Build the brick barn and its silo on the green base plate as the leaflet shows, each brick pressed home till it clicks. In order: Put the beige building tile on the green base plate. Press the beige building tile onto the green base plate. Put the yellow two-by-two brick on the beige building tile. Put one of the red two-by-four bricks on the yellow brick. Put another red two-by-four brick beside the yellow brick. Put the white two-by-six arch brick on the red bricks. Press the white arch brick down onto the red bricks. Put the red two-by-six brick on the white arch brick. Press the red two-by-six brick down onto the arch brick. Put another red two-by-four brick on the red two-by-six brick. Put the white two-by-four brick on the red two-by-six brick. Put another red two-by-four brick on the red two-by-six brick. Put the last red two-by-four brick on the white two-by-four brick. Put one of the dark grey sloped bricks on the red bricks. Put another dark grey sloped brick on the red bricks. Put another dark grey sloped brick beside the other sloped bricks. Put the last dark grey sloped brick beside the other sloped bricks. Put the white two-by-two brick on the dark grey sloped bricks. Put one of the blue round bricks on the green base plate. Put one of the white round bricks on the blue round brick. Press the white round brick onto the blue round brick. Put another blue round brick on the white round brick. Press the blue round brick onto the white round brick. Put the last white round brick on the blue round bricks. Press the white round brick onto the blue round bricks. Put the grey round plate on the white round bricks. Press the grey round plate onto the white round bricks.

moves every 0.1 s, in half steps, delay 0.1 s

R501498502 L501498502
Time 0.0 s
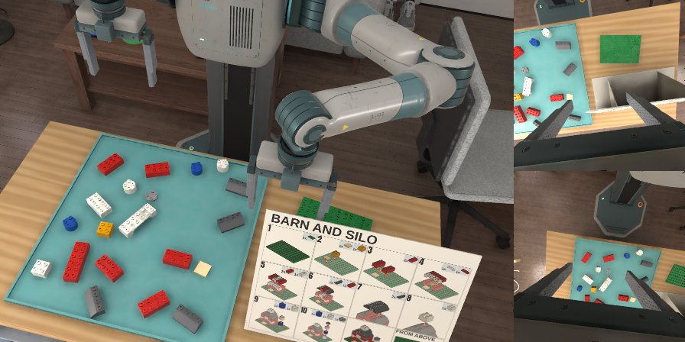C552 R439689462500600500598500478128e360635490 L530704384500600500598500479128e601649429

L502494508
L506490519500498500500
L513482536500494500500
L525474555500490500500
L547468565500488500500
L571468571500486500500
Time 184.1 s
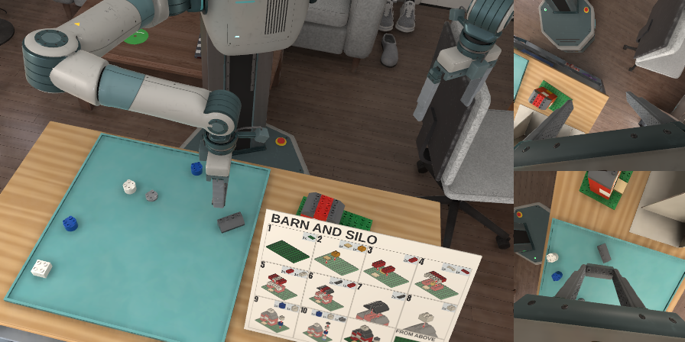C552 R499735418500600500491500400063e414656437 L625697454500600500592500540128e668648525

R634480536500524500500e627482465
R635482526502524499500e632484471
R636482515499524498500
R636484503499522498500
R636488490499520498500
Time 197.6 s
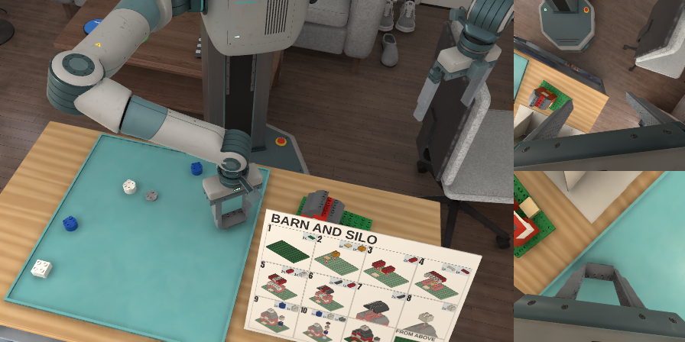C552 R504758414500600500410501457062e424665432 L625697454500600500592500540128e668648525

R569406526500468500500
R592412527500460500500
R606420522500456500500
R613430516500454500500
R618436508500454500500
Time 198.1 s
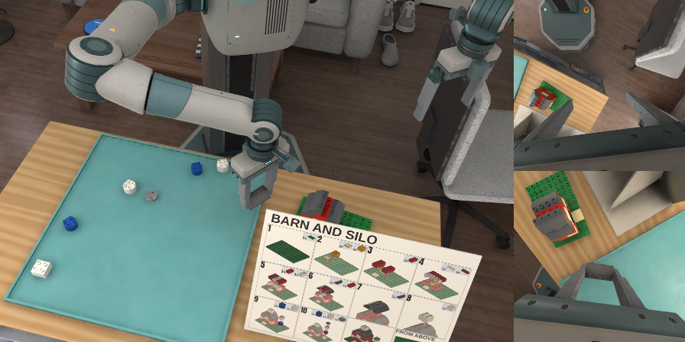C552 R520740418500600500424500436062e436654430 L625697454500600500592500540128e668648525

R622442502500454500500
R623448496499456498500
R625456491499456498500e625490503
R625466487497456499500
R617488484497462499500
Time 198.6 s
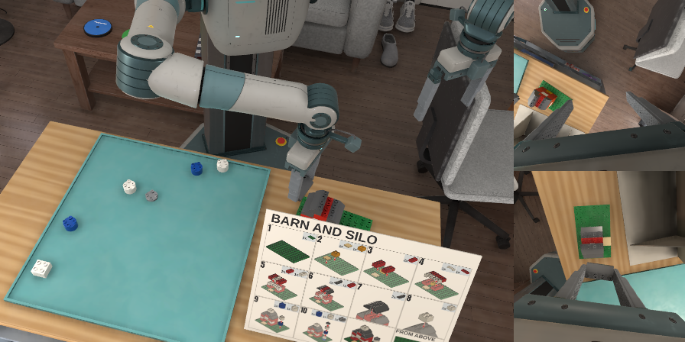C552 R546729418500600501448500414062e460650429 L625697454500600500592500540128e668648525

R603512485497472499500
R570534487499484498500
R537546493499492498500
R511540496
R500530500
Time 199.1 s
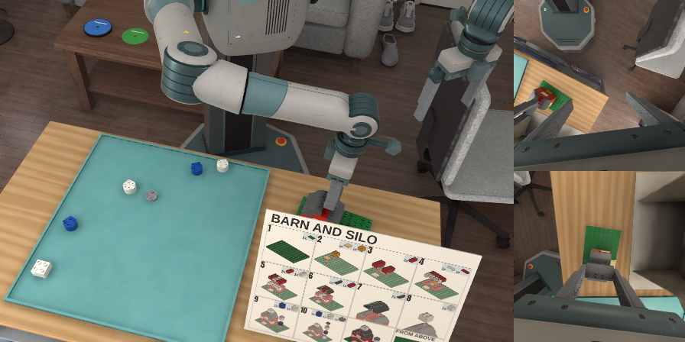C552 R563733415499600500463500407062e480654431 L625697454500600500592500540128e668648525

R498514501
R498506501
hold
hold
hold
hold
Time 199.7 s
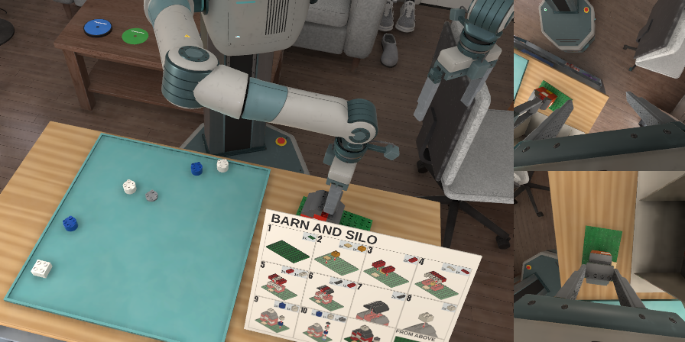C552 R564736415500600500463500407062e480657430 L625697454500600500592500540128e668648525

hold
R496498502
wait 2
R498502501
R498506501
R498518501
R498528501
R496530502
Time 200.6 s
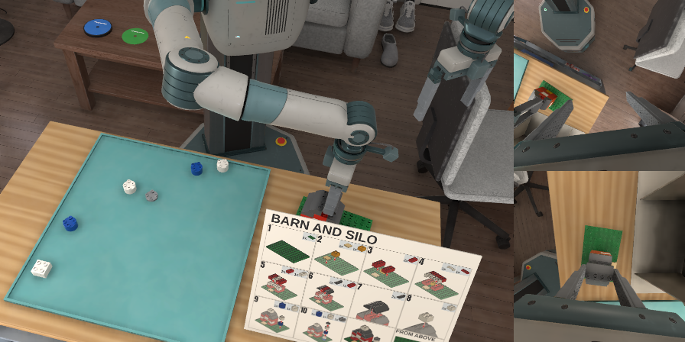C552 R563738415500600500463500407062e480658430 L625697454500600500592500540128e668648525

R496524502
R496518502
R496514502
hold
hold
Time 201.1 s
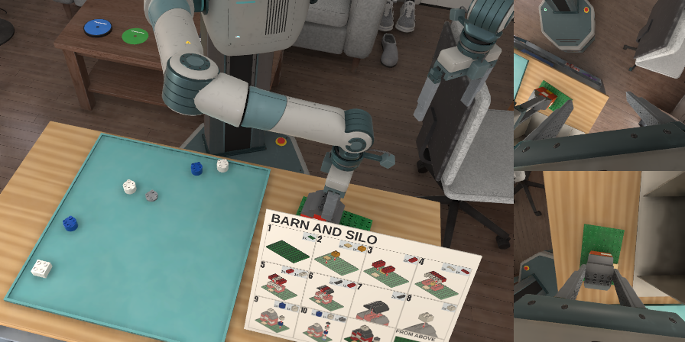C552 R563743415500600500463500407062e480661430 L625697454500600500592500540128e668648525

hold
R498508501
R498516501
R498522501
R498528501
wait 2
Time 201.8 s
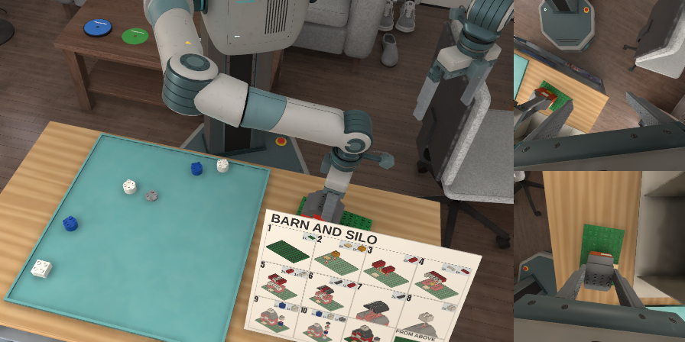C552 R563744415500600500463500407062e480662430 L625696455500600500592500540128e668648525

R496510502
R496500502
R496496502
R496494502
hold
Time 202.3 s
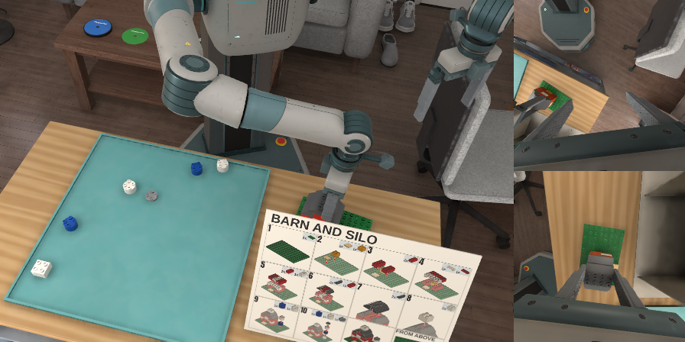C552 R563744415500600500463500407062e480662430 L625697454500600500592500540128e668648525

hold
R499494503
R499494503
hold
hold
hold
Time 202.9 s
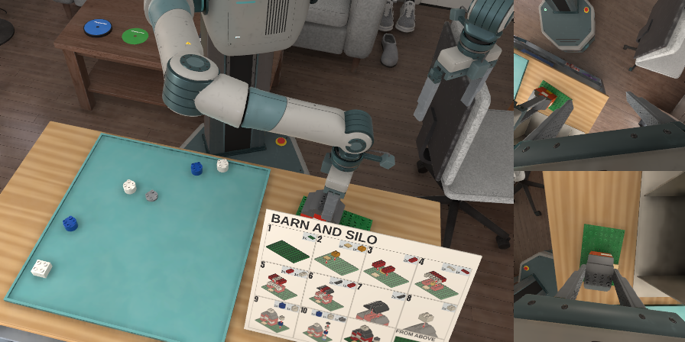C552 R563743415500600500463500407062e480661430 L625697454500600500592500540128e668648525

R496498502
R498500501
hold
R498500501500500500510
hold
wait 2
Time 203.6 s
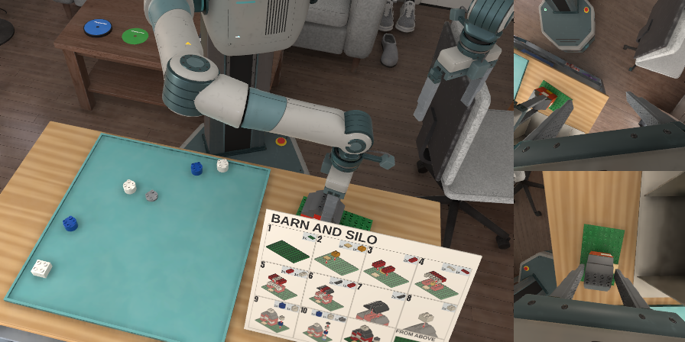C552 R563744415500600500463500407072e480661430 L625697454500600500592500540128e668648525

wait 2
R496484502
R495468503
R486440508
R469422515
R435424527
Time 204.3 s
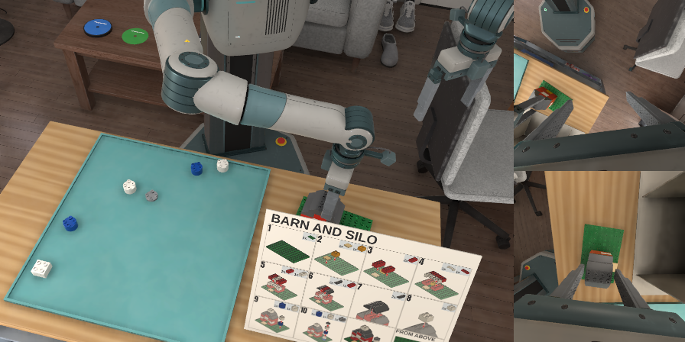C552 R563740415500600500463500407072e480659430 L625697454500600500592500540128e668648525

R401442536500498500473e404456495
R377466538e379466495
R363484534e369480498
R358498528503496501500e365492503
R356506520
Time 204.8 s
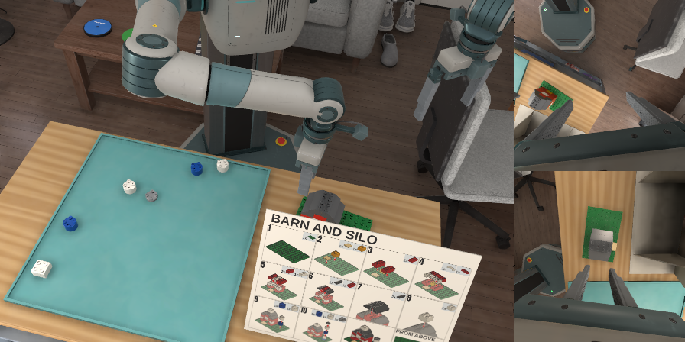C552 R544729421500600499464499407045e459650429 L625697454500600500592500540128e668648525

R355510513503496501500
R353512505501496502500
R353512498501496502500
R354512491501496502500e371518534
R355512486e374518541
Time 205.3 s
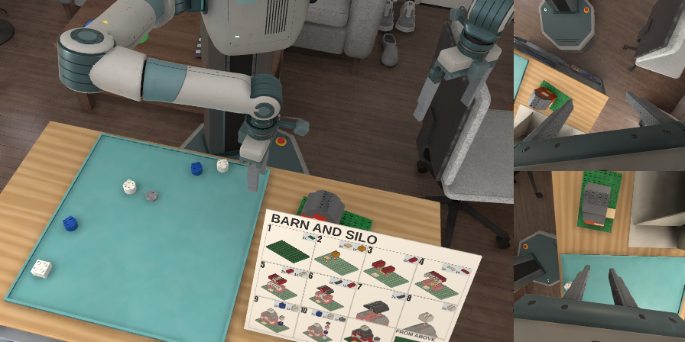C552 R514730422500600499467499406045e430651432 L625697454500600500592500540128e668648525

R357512480501496502500e376520547
R359512475501496502500e386522551
R361512471500496500500e391526555
R363510466500496500500e401524556
R362510464
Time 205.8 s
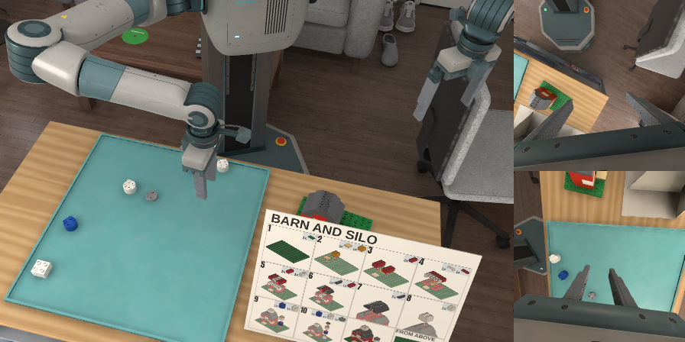C552 R485733417500600500469500405045e404655442 L625697454500600500592500540128e668648525

R362510459501496502500
R364512456
R367512452501496502500
R367512449498496501500e444520549
R367510449498496501500e453516544
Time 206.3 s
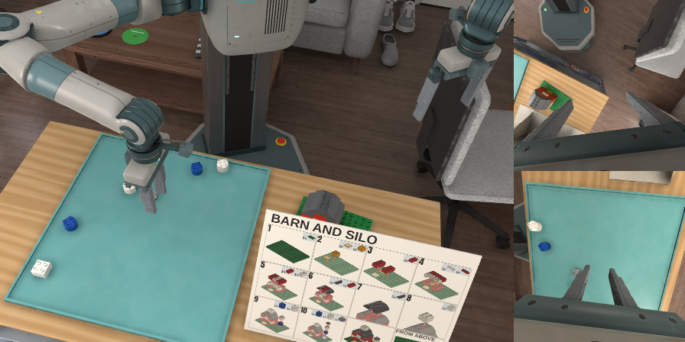C552 R459736409501600501472501404045e385661455 L625697454500600500592500540128e668648525

R368510447498496501500e463514536
R369510444
R370510441498496501500
R372512440
R372514437499496503500
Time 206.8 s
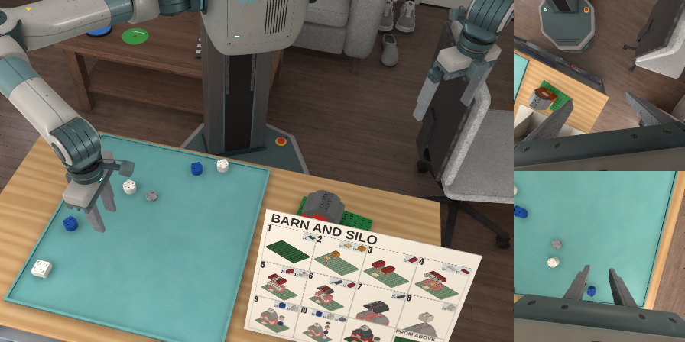C552 R429738396501600501475501403045e376665463 L625697454500600500592500540128e668648525

R374520437
R379526436e511510487
R390538440498498501500e518510479
R404548445
R432554462
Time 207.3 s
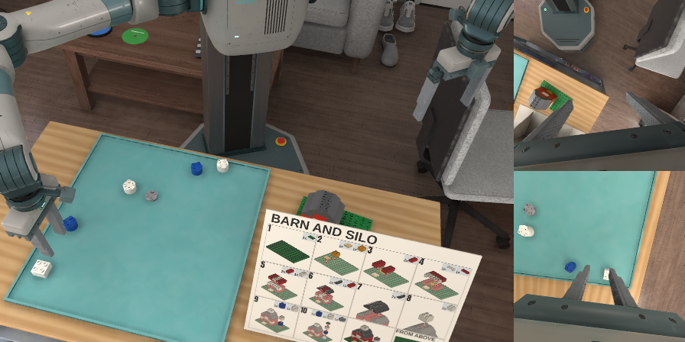C552 R404744382501600501477501403045e376668463 L625697454500600500592500540128e668648525

R461556478
R485544490
R496530497
hold
hold
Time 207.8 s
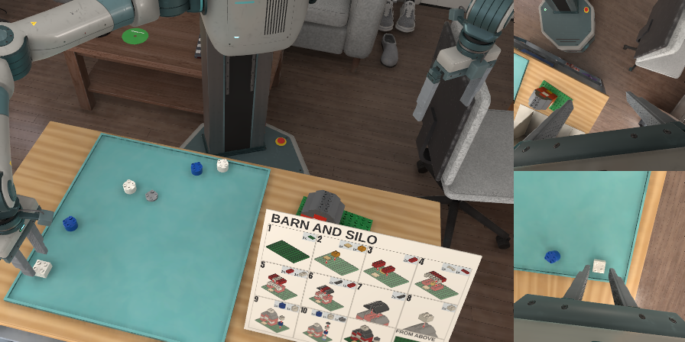C552 R394754377501600501477501403045e379671460 L625697454500600500592500540128e668648525

hold
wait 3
R505496502
hold
hold
hold
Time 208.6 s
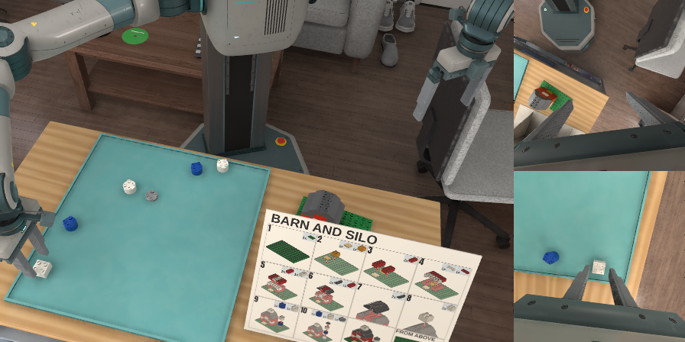C552 R395755377500600500477500403045e379672460 L625697454500600500592500540128e668648525

hold
R502510504
R501524506498500501500
R501532506
R500534504
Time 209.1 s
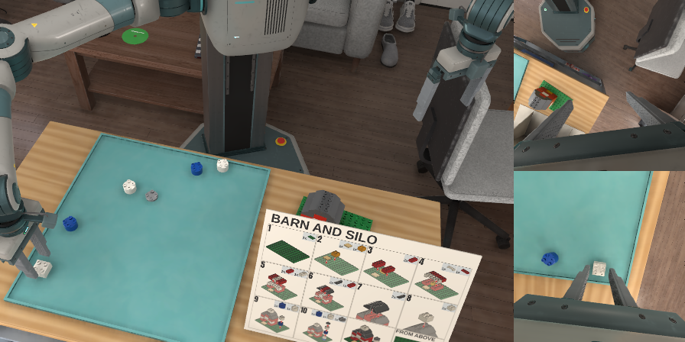C552 R395757377500600500477500403045e379672460 L625697454500600500592500540128e668648525

R499526503
R501518502
hold
hold
hold
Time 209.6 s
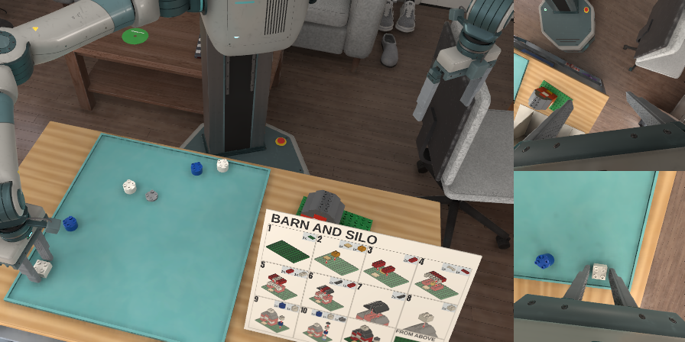C552 R395762377500600500477500403045e379674459 L625697454500600500592500540128e668648525

R501498502500500500460
R501498502500500500460
R501498502500500500460
hold
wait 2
R501484502
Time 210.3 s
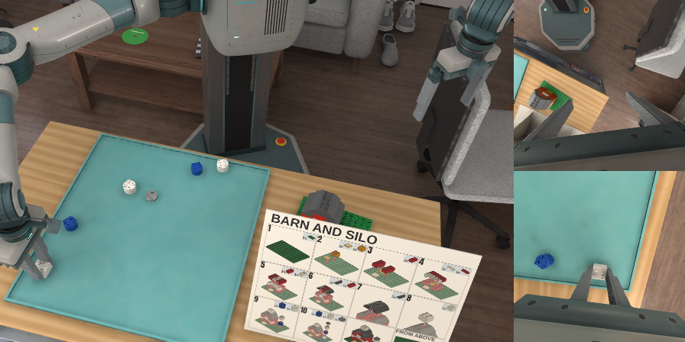C552 R395762377500600500477500403031e379674459 L625697454500600500592500540128e668648525

R502468504
R515442510
R532426521
R561420537
R586428553501502502500
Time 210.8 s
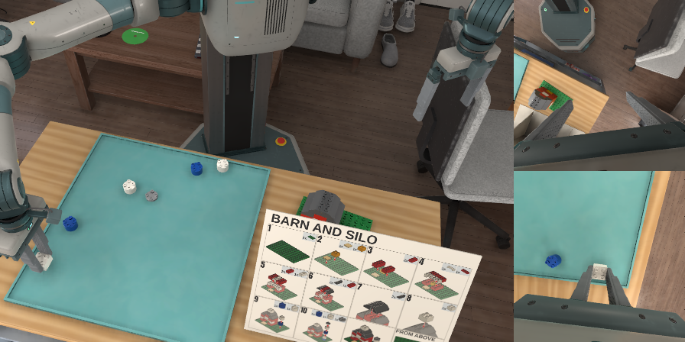C552 R398753379500600499477499403031e377672461 L625697454500600500592500540128e668648525

R605444563e492476511
R616456567502504499500e497478506
R622466568e504480498
R624472569504504498500e510484490
R626476568502504499500e519482481
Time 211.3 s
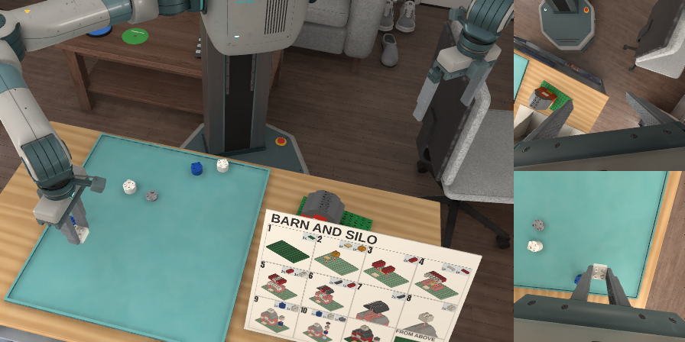C552 R420743392499600499475499403031e375667464 L625697454500600500592500540128e668648525

R627478565502504499500
R628480563
R628480560501504497500
R630480559
R629480557502504499500e556476449
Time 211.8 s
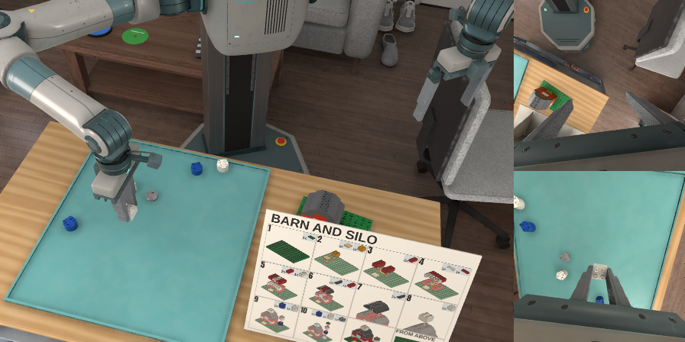C552 R446739405499600499472499404031e379664460 L625697454500600500592500540128e668648525

R630480554502504499500e567474443
R631478552502504499500e575472441
R632478549e586470440
R633478544501504497500
R634478541
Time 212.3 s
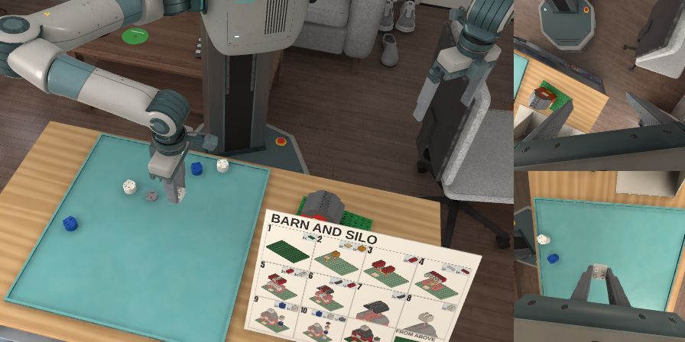C552 R473735415499600500470500405031e393658448 L625697454500600500592500540128e668648525

R634478536499504498500
R635480534500504500500
R636480528e624474448
R638480523501504497500e628474455
R637478517499504498500
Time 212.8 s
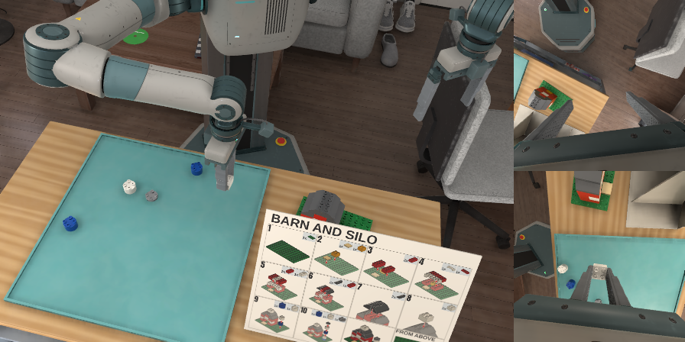C552 R502731422499600500467500405031e416653437 L625697454500600500592500540128e668648525

R638478511499504498500
R637478505499504498500
R638480498
R637482491499504498500
R635488481
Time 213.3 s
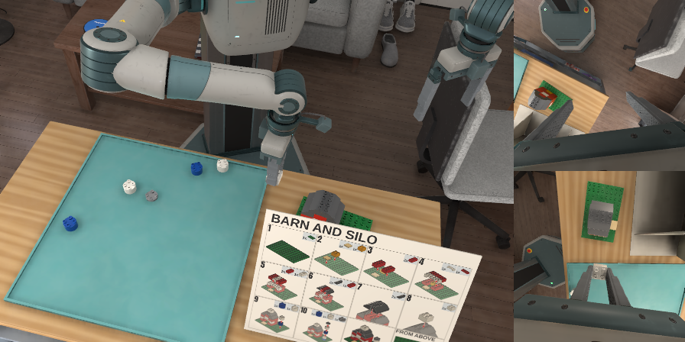C552 R531727424499600500465500406031e444648430 L625697454500600500592500540128e668648525

R633496473e636506499
R621510468
R606526465
R571540472
R541546482
